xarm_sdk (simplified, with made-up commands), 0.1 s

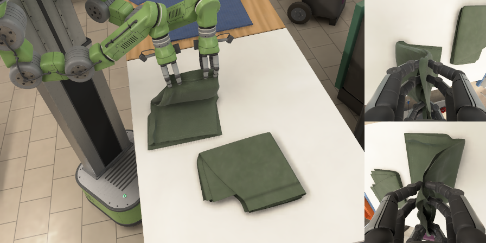R 423 120 187, 26 -11 -96, -72 64 -27, 2, tips 18 -11 144, 18 7 142, -18 8 143, -18 -10 144. L 507 220 185, 14 -23 -96, 73 -64 26, 1, tips 18 10 144, 18 -7 143, -18 -7 143, -18 9 143. Base. Camera 1136 -532 1064, -49 45 -75, 77 62 -13
right.set_servo_cartesian([423.4, 120.3, 186.5, -164.5, 4.9, -130.1])
right.set_gripper_position(14)
right.move_thumb(18.0, -10.7, 144.3)
right.move_index(18.4, 7.4, 142.4)
right.move_middle(-18.4, 7.7, 142.9)
right.move_ring(-18.4, -10.2, 143.9)
left.set_servo_cartesian([507.5, 220.4, 184.9, 164.9, 4.3, 47.7])
left.set_gripper_position(6)
left.move_thumb(18.3, 9.8, 144.2)
left.move_index(18.4, -7.1, 142.6)
left.move_middle(-18.4, -6.8, 142.8)
left.move_ring(-18.4, 8.6, 143.3)
base.move(0.0, 0.0, 0.0)

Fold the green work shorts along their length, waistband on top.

right.set_servo_cartesian([416.7, 124.3, 185.7, -164.5, 4.8, -129.7])
right.set_gripper_position(0)
right.move_thumb(18.1, 12.4, 130.8)
right.move_index(18.4, -23.5, 122.4)
right.move_middle(-18.4, -24.2, 121.9)
right.move_ring(-18.4, 23.8, 122.5)
left.set_servo_cartesian([500.5, 225.5, 185.1, 165.0, 4.4, 47.6])
left.set_gripper_position(0)
left.move_thumb(18.4, -13.8, 130.2)
left.move_index(18.4, 23.6, 122.8)
left.move_middle(-18.4, 24.1, 122.7)
left.move_ring(-18.4, -23.4, 122.2)
base.move(6.2, -3.3, -0.1)
